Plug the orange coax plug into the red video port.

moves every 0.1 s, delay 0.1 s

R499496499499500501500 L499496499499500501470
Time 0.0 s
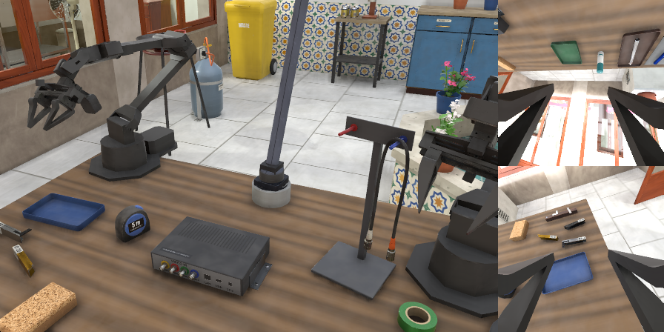C527 R376595491465568436414505552066 L570584377450569448573501432066

L500500499502499500500
L500507500506497500500
L503518501514493498500
L505529504522488497500
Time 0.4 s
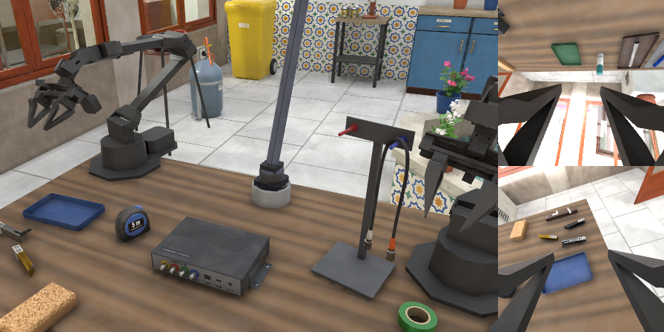C527 R376595491465568436414505552066 L570586377452572450575505434038

L508539509532483495500
L510545515540479494500
L511546521545477494500
L511542526546475494500
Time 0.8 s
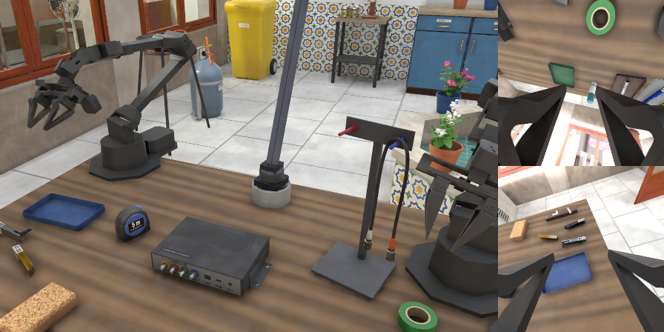C527 R376595491465568436414505552066 L573599380465590474588522457036

L509535530547474495500
L507527532547474495500
L505519532547475495500
L503512531546475496500
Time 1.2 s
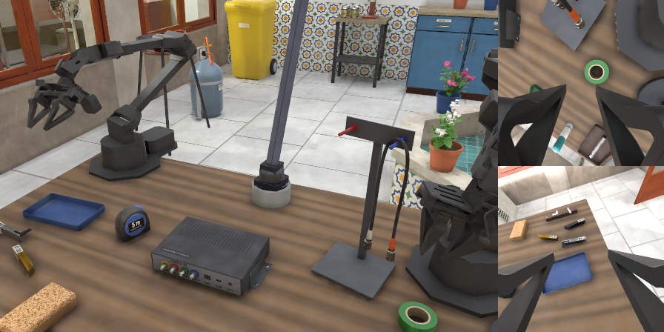C527 R376595491465568436414505552066 L576609390472595514596528499036

L500505530547475497500
L498499528547474497500
L496493523545476498500
L495489518541479499500
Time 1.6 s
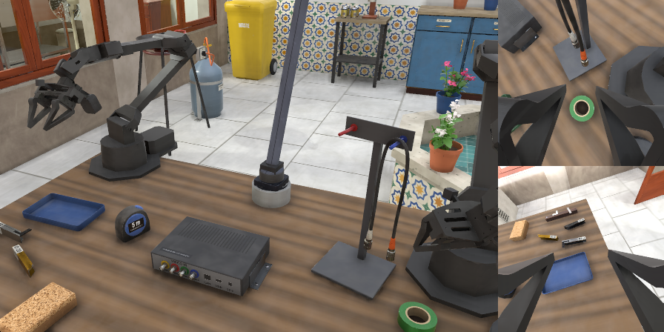C527 R376595491465568436414505552066 L576611399466579551591515538036

L495488512532484501500
L495489507523489501500
L496491504514493501500
L497494502508497501500
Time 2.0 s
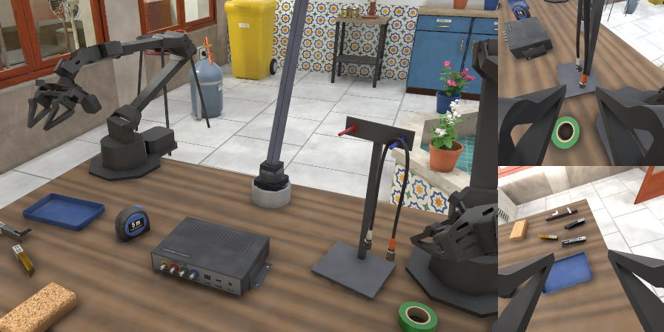C527 R376595491465568436414505552066 L575608402457562566584501554036

hold
L499498500502499501500
hold
hold
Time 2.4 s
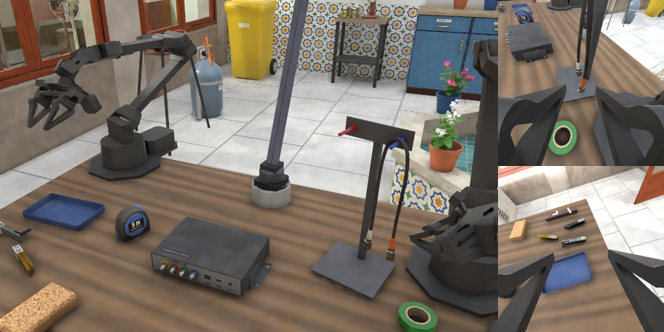C527 R376595491465568436414505552066 L574607402456559568584500554036

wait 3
L498499503499500501500
L496500506498500501496
L493501513
L490502520498499501494
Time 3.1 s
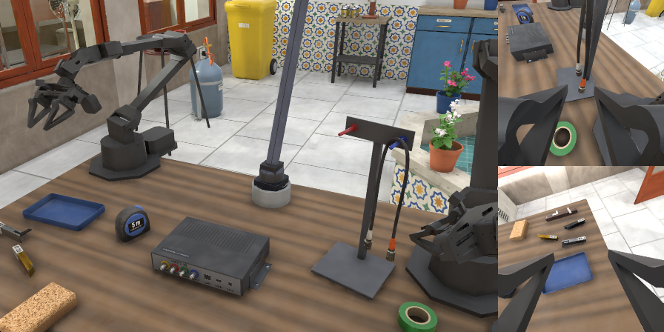C527 R376595491465568436414505552066 L574607403456560567584500554032

L487504524
L485505525
L486505521500500501500
L489504516
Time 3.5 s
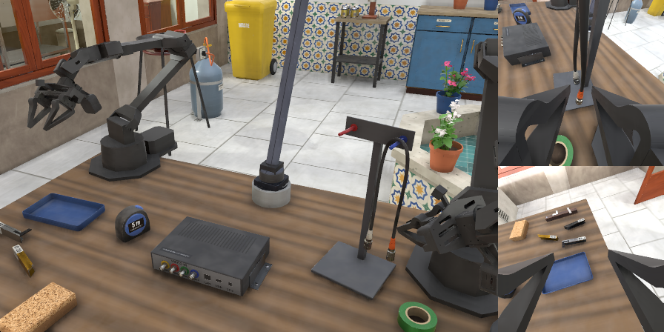C527 R376595491465568436414505552066 L570609411456560567584500555026

L493502510
L496500505500499501497
hold
hold
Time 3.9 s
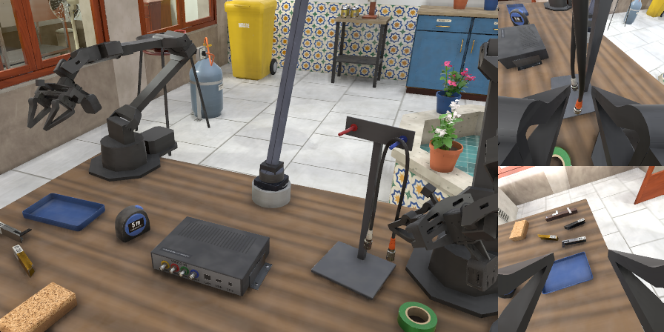C527 R376595491465568436414505552066 L568610413456560567584500555023

hold
hold
L498499500499500501477
hold
hold
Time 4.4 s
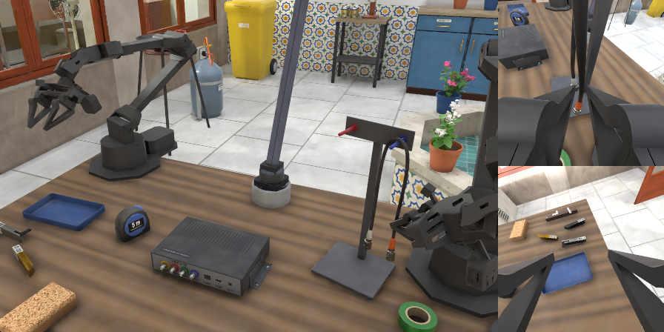C527 R376595491465568436414505552066 L568610413456560567584500555006

hold
hold
hold
hold
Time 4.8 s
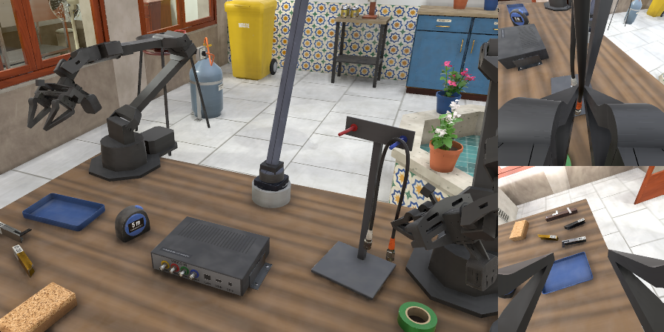C527 R376595491465568436414505552066 L568610413456560567584500555005

hold
hold
hold
hold
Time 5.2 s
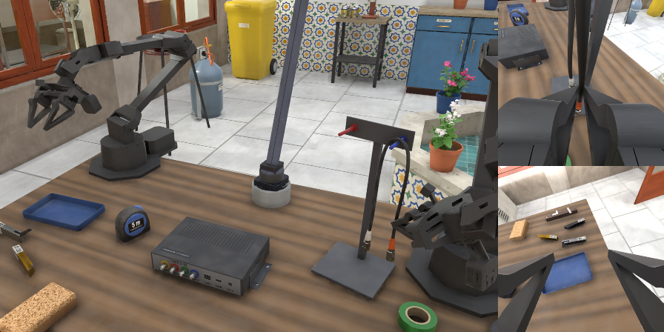C527 R376595491465568436414505552066 L568610413456560567584500555005

R499492495500497502472 L497493498
R500489491501493504500 L495488495
R502482484504487508500 L492479492501500500500
R504477477506481510500 L490472487503500499500
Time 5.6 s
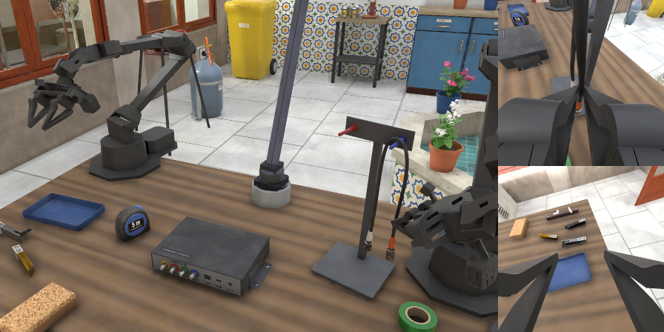C527 R376593489467569435410499544043 L567607412457560567584499555005

R506473470507475514500 L485468482505501497500
R508472465508471516500 L481469476507501496500
R509473461508469518500 L475474471509501495500
R512474457508468518500 L471480468510500494500
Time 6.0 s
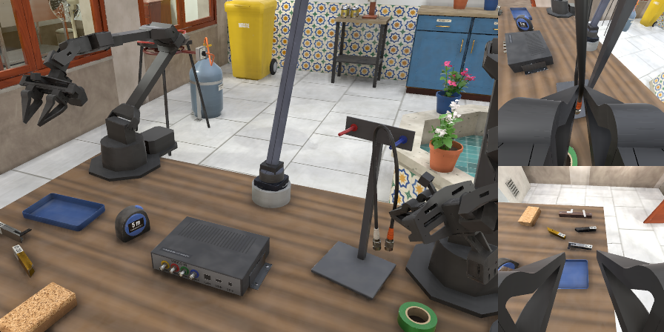C527 R379587480475570433403482517038 L563600406460557572583490554005

R513474456507467518500 L465487468509497493500
R516474454507467518500 L460492470508494493500
R519475454506467518500 L455495476507491493500
R524476453505467518500 L452497482506488494500
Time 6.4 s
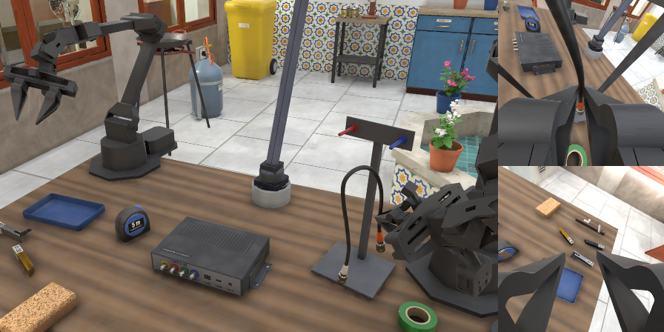C527 R384581466486573433409463479038 L552597397461552576579476557005

R526479453504467519500 L448498489505486494500
R528481453504467519500 L444499493505484494500
R531483453503466519500 L442498497506483494500
R534484454502466519500 L442497500507483495500
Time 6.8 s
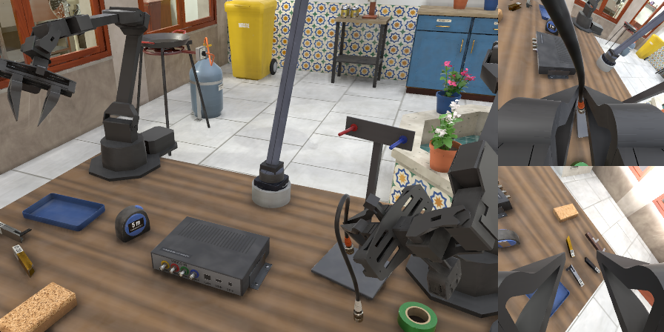C527 R392577452496575434433449445038 L536598395454551573565464567005

R538487456501466518500 L443495502509483495500
R542489458501466518500 L443495503510482494500
R546490459500466518500 L444494505511482494500
R549491460500466518500 L444494507512482494500
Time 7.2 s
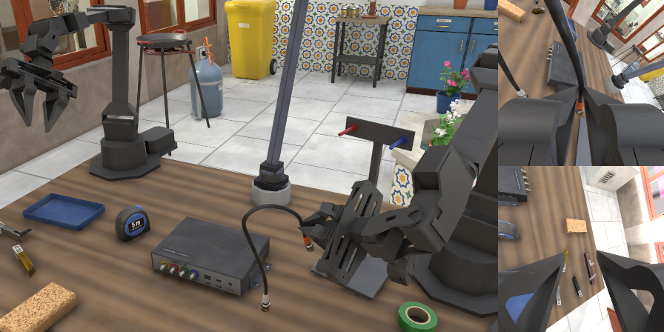C527 R405575439506578437471441425038 L519599396445548569547450573005

R551492462499466518500 L446493509513482494500
R553494464498466518500 L447492511514482493500
R555497466497466518500 L449491512514483493500
R558500468497466517500 L450491512515483493500
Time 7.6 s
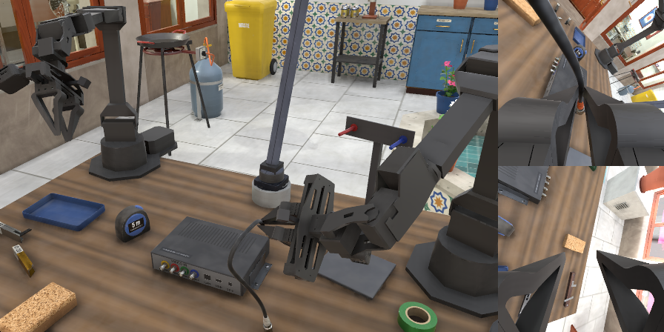C527 R422576428513580441514440422038 L504599399437544564526434571005

R561502471497465517500 L454492512514484494500
R564503475496465517500 L459492512513486495500
R566504478496465516500 L468492509510489497500
R568506480495465516500 L477491507507493499500
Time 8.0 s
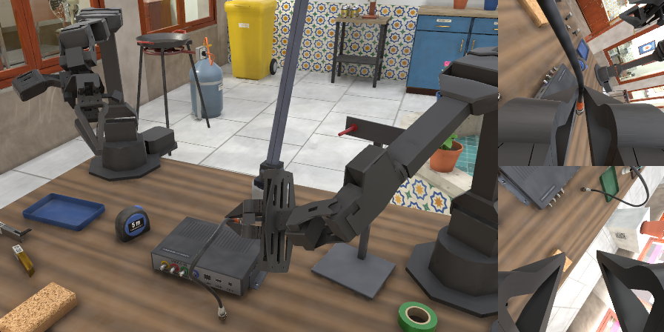C527 R441579420520582446554445436038 L491599404431540560509422562005

R569508483495465515500 L485491503
R571509486494465515500 L491491500
R573510489493465515500
R574510491493466514500 L495491499500499502500
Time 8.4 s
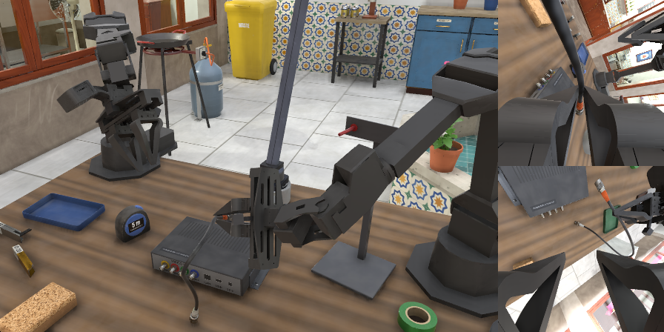C527 R466586415526584452586457471038 L489599404430539559506420560005

R569509495493468513500
R560508500494472511500 L496491499
R545504503495478508500 L496491499500499502500
R531500503495485505500
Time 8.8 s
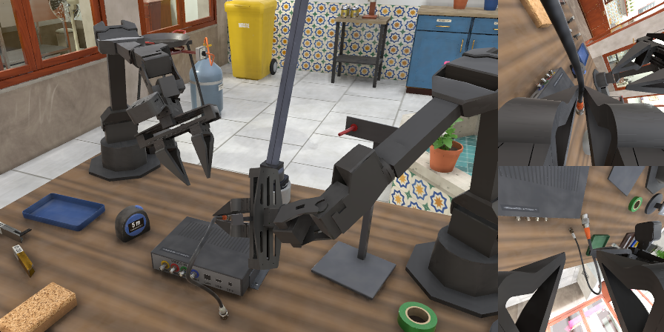C527 R483591415529585457594467499038 L489599404429539559506420560005

R517495501
hold
hold
hold
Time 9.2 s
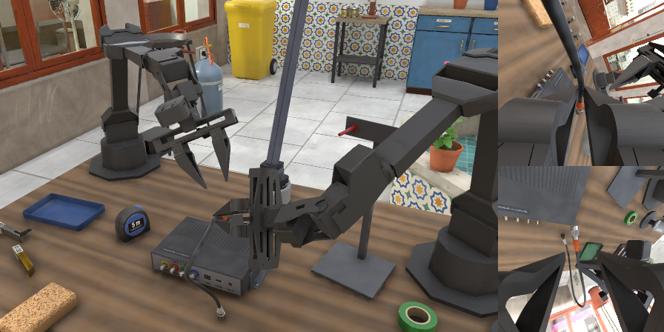C527 R487592416530586458595470505038 L488599404429539559506420560005

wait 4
R501493495499499499500
R500497491501499499500
R499503486504498499500
R498507481505498499496
R500511480505498499500
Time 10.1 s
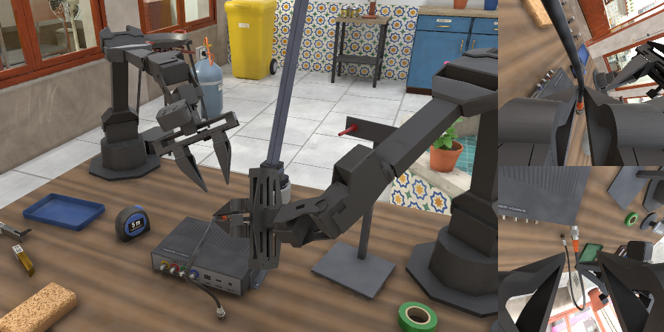C527 R488594414530587461595470506038 L488599404429539559506420560005

R503513481504498499497
R506511486
R508506491
hold
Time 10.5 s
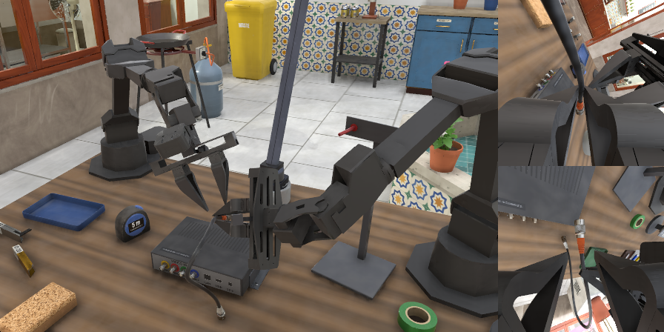C527 R488601409530590467595470506033 L488599404429539559506420560005

R505493496
hold
hold
hold
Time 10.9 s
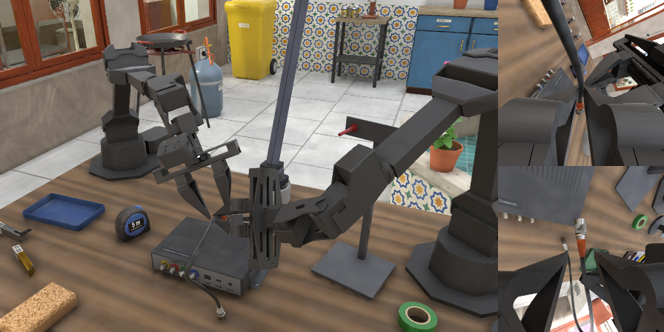C527 R489602407530590468595470506033 L488599404429539559506420560005

R503490500
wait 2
R505491500496500499494
R506492499494501499488
R506498499
R505499498496500499479
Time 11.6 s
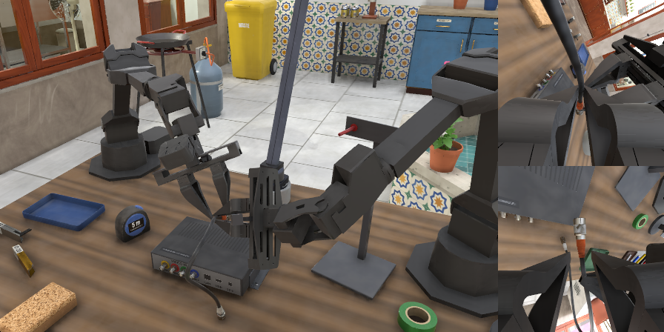C527 R489605407530589466595470505021 L488599404429539559506420560005

R503494498
hold
hold
hold
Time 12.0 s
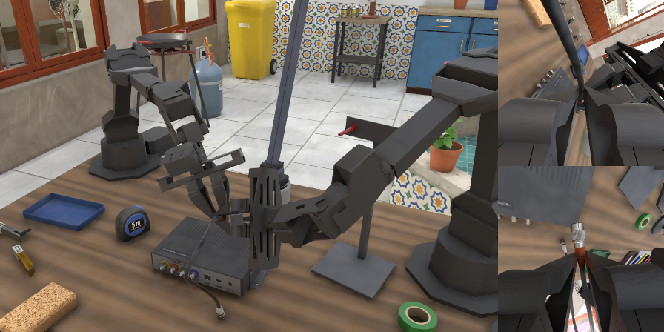C527 R490606407530589465595470506009 L488599404429539559506420560005

hold
R501489499 L497492500500500502533
R500488499 L497492499
hold
L498491499
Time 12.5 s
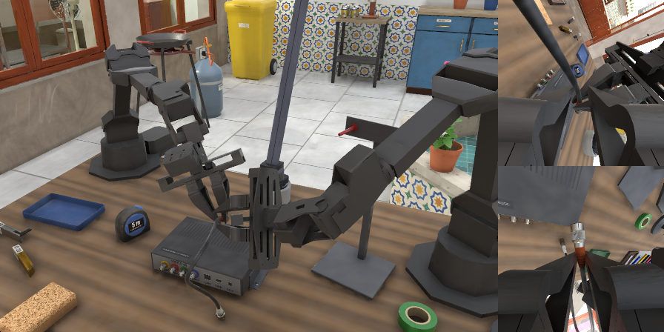C527 R490606407530589465595470506009 L488599404429539559506420560025

R496492498500500498500 L502490499
R492496497502501497500 L507488498499500503500
R484500495506503495500 L514487497
R476504493510504493500 L521487496498499503500
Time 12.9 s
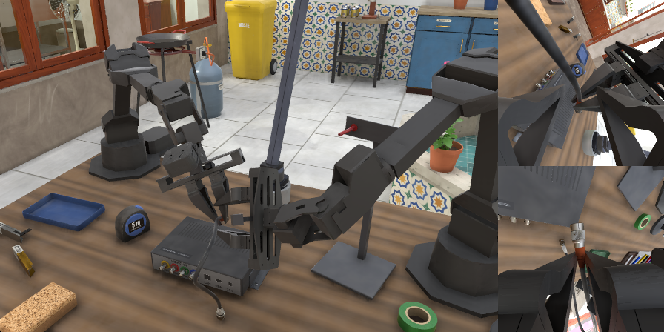C527 R490607407531589467595469505009 L489599404429539559506420560038

R469507492513505489500 L524489496498499502500
R465508491515506486500 L523495496498498501500
R464510490516507484500 L516505495498498500500
R464514491516507482500 L508515493497497499500
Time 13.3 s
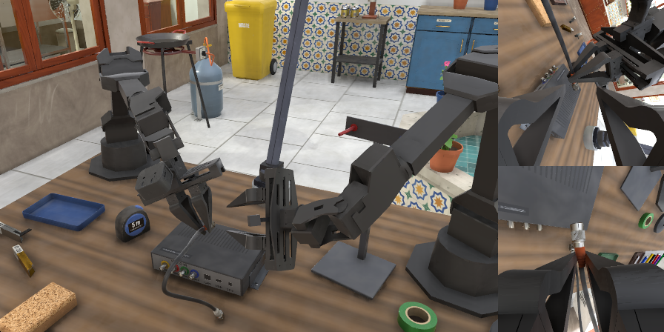C527 R480612405538590479591460494009 L496599403429540558505421561038

R465513491515506481500 L501523491496495497500
R466511492513506480500 L496529490495495496500
R469510494512506481500 L493531491495495496500
R474506495509506483500 L493528493495496496500
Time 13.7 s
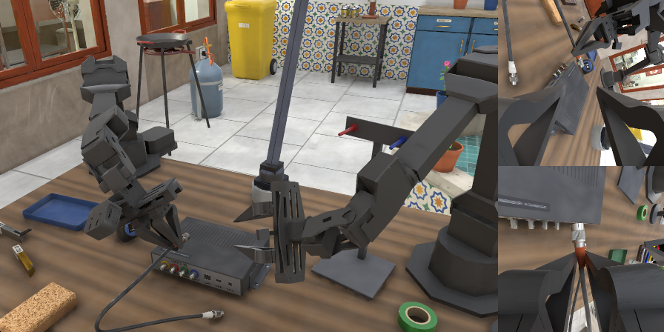C527 R469619403554584492581446479009 L497607400428545553499424565038

R482502496506504487500 L495521496496497497500
R489499498504502490500 L497514497497497498500
R495497499 L498507498
hold
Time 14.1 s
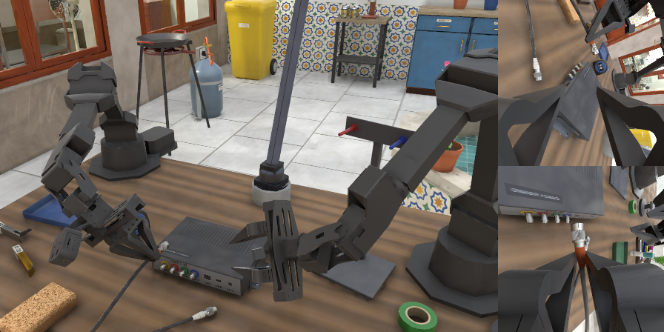C527 R462622401564577495572438470009 L496615398428551548494427568038

R501493500499500498500
L499498501
L499498501
hold
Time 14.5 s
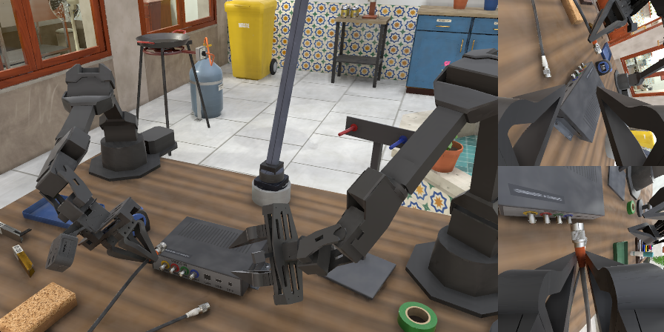C527 R461623402565576497571437469009 L495615398428551547493427568038

hold
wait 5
R502490498
R502494498
R502498498498500499500
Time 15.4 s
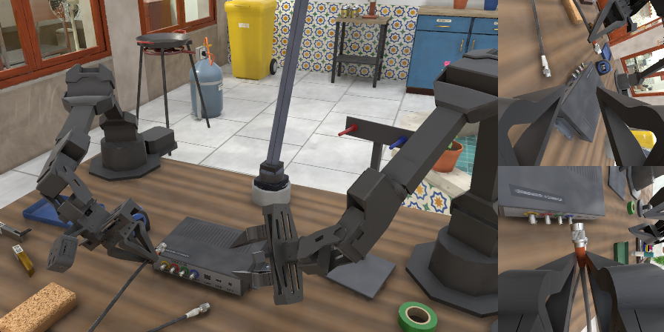C527 R461623402565576497571437469009 L495616398428551547493427568038

R502506498
R502514497499499499500
R501522497500499498500
R500526496
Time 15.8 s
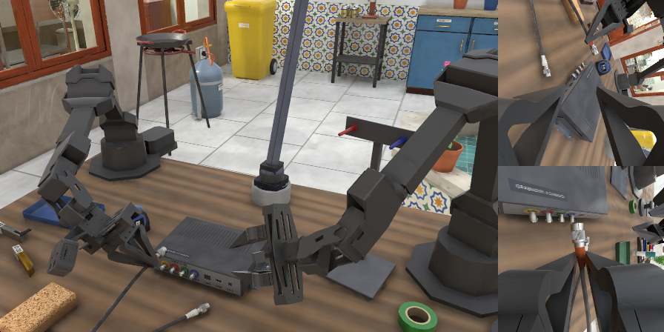C527 R461627401565576497572437469009 L495616398428551547493427568038

R500523494
R499519492498500499500
R499512492
R500504493
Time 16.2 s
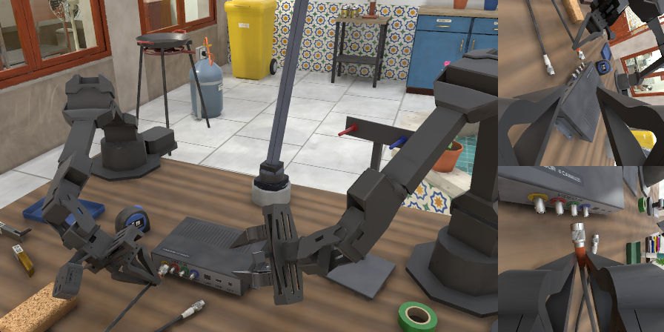C527 R461638401565576499572437469009 L495616398428551547493427568038

R501495495
R502489498
R502488501
R503487502
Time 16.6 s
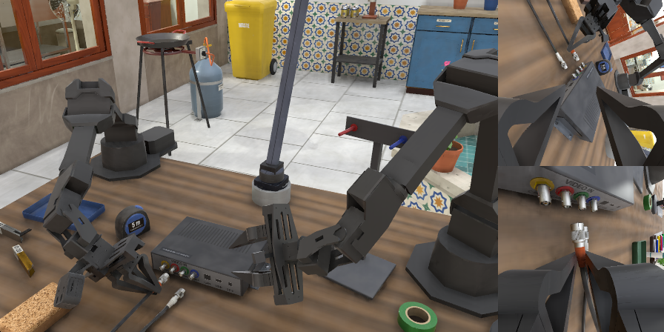C527 R461640401565576499572438469009 L495616398428551547493427568038

R504483501
hold
R505475497
hold
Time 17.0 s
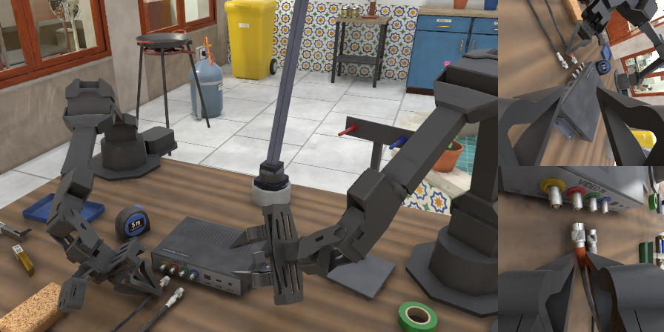C527 R461643403565576500572438467009 L496616398428551547493427568038

hold
hold
hold
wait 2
R504474497494499498500
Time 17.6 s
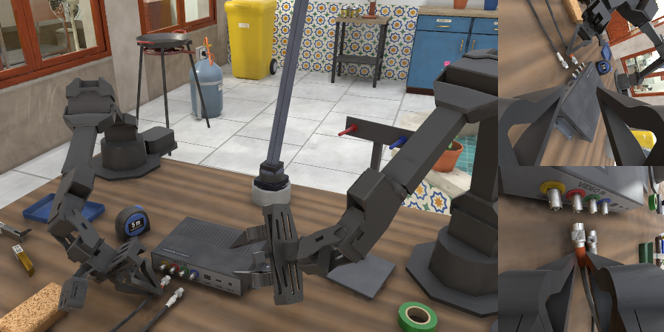C527 R461642403565576500572438467009 L496616398428551547493427568038

R505473499
R505473499495499498500
R505473499
R505473499495499499500
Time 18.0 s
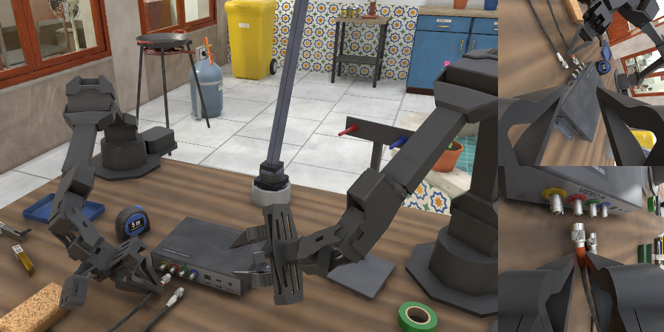C527 R462642404566575500572438468009 L496616398428551547493427568038

R505473499
R505473497495499499500
hold
hold
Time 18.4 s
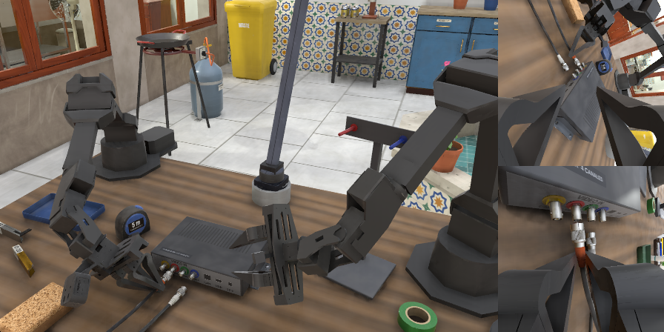C527 R462641405566575501572438469009 L496616398428551547493427568038

hold
hold
hold
hold
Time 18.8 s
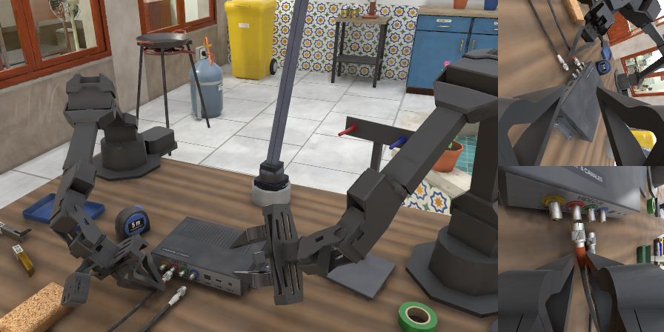C527 R462641405566575501572438469009 L496616398428551547493427568038

R504481496497499499500
R504486496498499499500
R504482496497499499500
R504480497496499499500
R504480498496499499500
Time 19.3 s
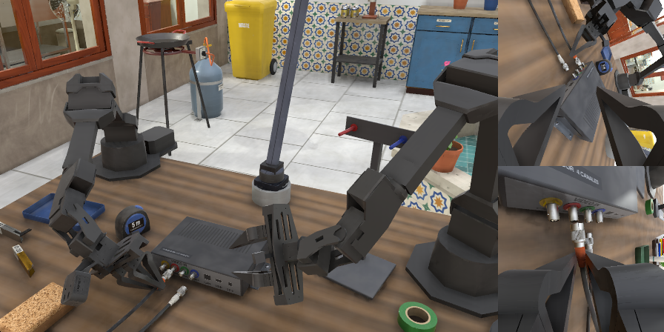C527 R462640405566575501572438469009 L496616398428551547493427568038

R505479498
R506480500
R507480501496498499500
R509479501
R510477500
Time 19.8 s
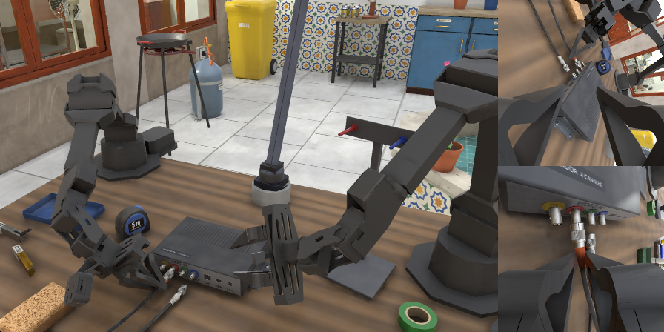C527 R463641406566575502572438469009 L496616398428551547493427568038

R511477500495498498500
hold
hold
hold
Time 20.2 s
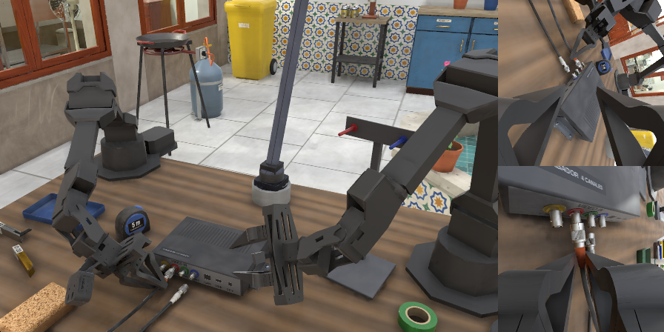C527 R463641406566575502572438470009 L496616398428551547493427568038

R515484504498498499500
R521489509501496498500
R529489515501494499500
R538487520501491499500
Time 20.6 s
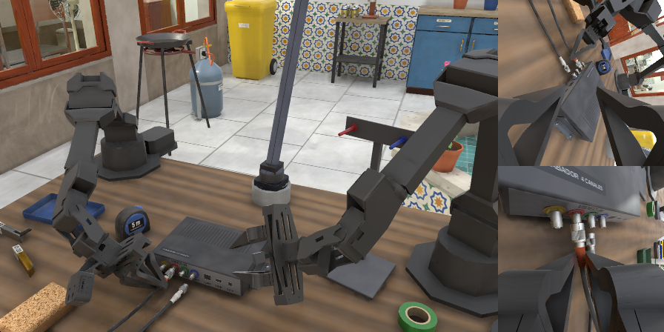C527 R463641407566575503572438469009 L496616398428551547493427568038

R545488524502490499500
R551488529502487498500
R555488532502486498500
R558489534502485498500
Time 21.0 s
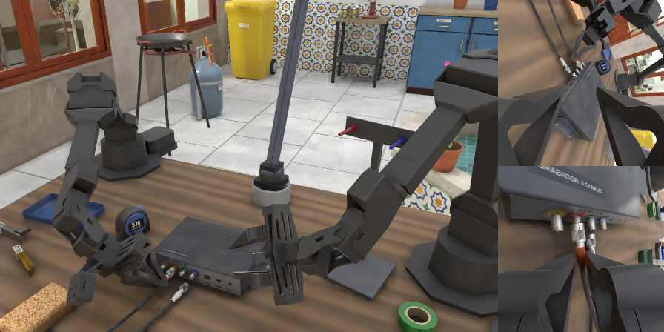C527 R463641407566575504572439468009 L496616398428551547493427568038

R559489534
R558489533
hold
hold
